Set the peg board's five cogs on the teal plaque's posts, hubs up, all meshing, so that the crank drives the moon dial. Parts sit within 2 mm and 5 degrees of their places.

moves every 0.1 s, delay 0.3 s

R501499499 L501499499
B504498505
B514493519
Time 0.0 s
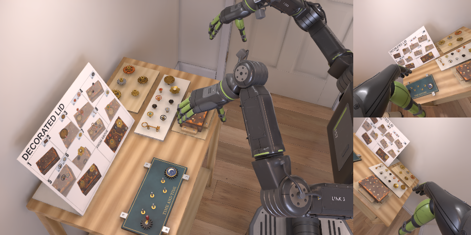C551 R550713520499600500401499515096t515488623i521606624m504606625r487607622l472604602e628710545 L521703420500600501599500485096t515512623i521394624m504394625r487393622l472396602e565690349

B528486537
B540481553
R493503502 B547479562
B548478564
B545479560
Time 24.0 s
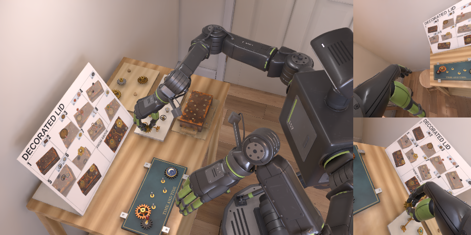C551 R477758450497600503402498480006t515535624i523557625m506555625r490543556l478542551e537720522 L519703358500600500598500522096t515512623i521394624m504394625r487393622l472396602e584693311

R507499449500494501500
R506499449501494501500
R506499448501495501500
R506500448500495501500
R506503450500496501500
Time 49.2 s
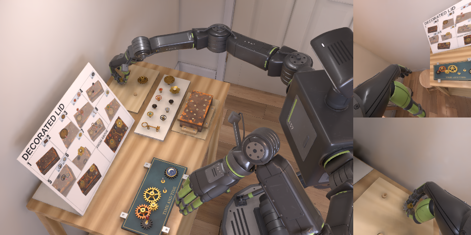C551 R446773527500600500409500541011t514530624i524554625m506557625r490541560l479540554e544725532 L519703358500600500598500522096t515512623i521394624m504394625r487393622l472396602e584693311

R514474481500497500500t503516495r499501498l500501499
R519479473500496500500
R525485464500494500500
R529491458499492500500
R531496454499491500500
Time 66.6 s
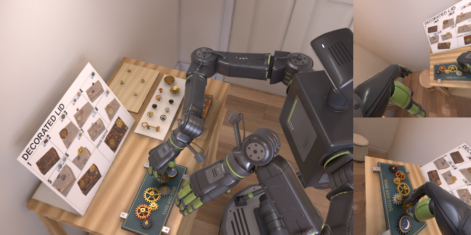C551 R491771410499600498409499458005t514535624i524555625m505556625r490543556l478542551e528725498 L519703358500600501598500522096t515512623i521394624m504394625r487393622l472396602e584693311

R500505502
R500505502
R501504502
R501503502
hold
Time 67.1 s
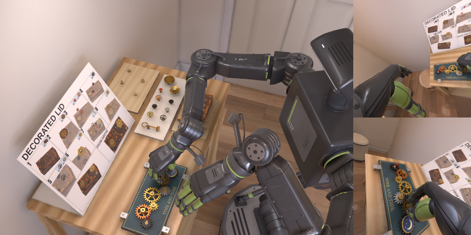C551 R491774410500600498409499458005t514535624i523555625m505556625r490543556l478542551e528727498 L519703358500600501597500522096t515512623i521394624m504394625r487393622l472396602e584693311

hold
R500499502t500506498i499496498m500497498
Rt500499500i500499500m500499500
R501498501t500498500i500502500m500502500
R501497501t500496500i500504500m500504500
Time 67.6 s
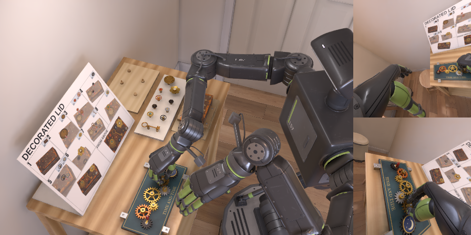C551 R491775410499600498409499458005t514535624i523555625m505556625r490543556l478542551e528727498 L519703358500600501598500522096t515512623i521394624m504394625r487393622l472396602e584693311

R501491501500499500500t500490500i501511500m500513500r500499502l500499501
R501483501i500514500m500513500r500497503l501498505
R500472501500500500500i500510500r500498506l500499503
R501464501t501498500i500504500m501503500r500499504l501499505
R504456503r500500503l501499504
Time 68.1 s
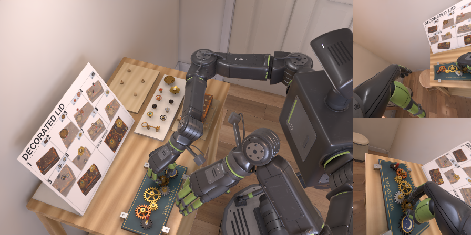C551 R491773411500600498410499457022t514527624i524563625m505565625r490542557l478541552e528726498 L519703358500600501598500522096t515512623i521394624m504394625r487393622l472396602e584693311

R508453505r500500502
R513453509r500500502l500499502
R518458512r500500502
R518466512r500500502
R516474511r500500502
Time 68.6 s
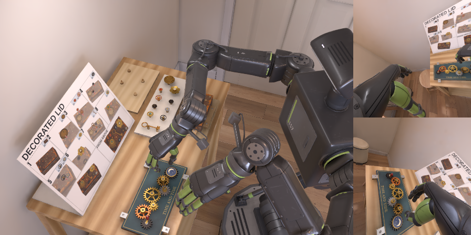C551 R493752412500600498410499457032t515524624i524570625m506570625r490540563l479539558e528716498 L519703358500600501598500522096t515512623i521394624m504394625r487393622l472396602e584693311

R512483508
R508489506
R504494503
hold
R501499501
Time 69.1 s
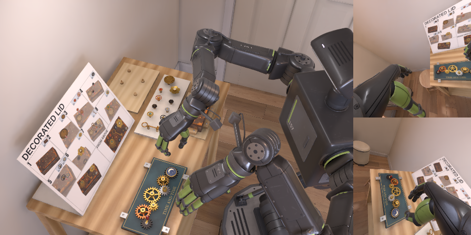C551 R501738417499600498410499457032t515524624i524570625m506570625r490540566l478539559e530708503 L519703358500600501598500522096t515512623i521394624m504394625r487393622l472396602e584693311

hold
hold
hold
hold
hold
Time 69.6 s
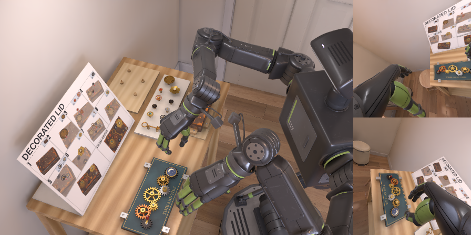C551 R501737417500600498410499457032t515524624i524570625m506570625r490540566l478539559e530707503 L519703358500600501598500522096t515512623i521394624m504394625r487393622l472396602e584693311

hold
hold
hold
hold
hold
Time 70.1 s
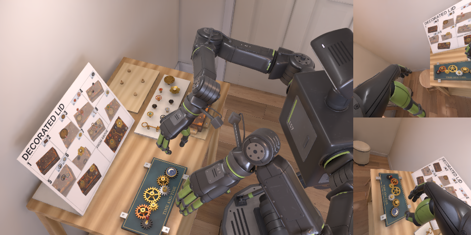C551 R501737417500600498410499457032t515524624i524570625m506570625r490540566l478539559e530707503 L519703358500600501598500522096t515512623i521394624m504394625r487393622l472396602e584693311

done
